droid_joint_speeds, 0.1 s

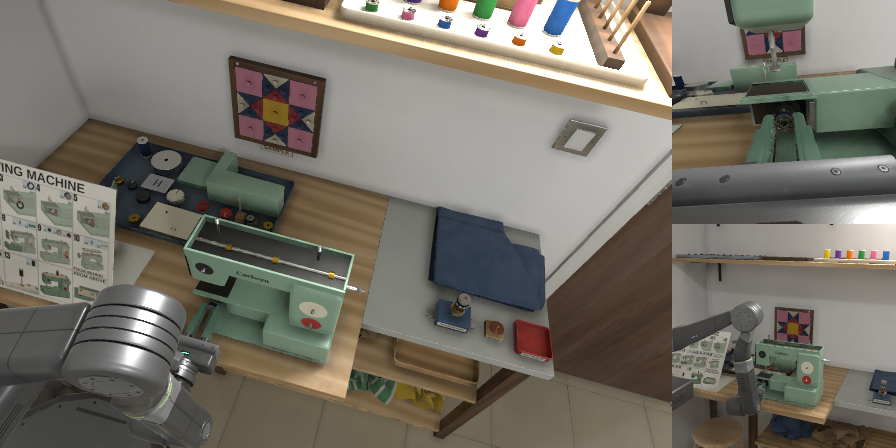R joints 80 79 91 101 88 10, 358 -359 58, 100 -1 0, -1 -100 0, 19. Torso joints 526. Base. Camera -12 -621 892, 64 5 -77, 22 -97 12

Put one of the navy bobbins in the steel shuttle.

[-0.06, 0.00, -0.01, 0.06, -0.01, 0.01, 0.87, 0.000, 0.000, 0.000, 0.00]
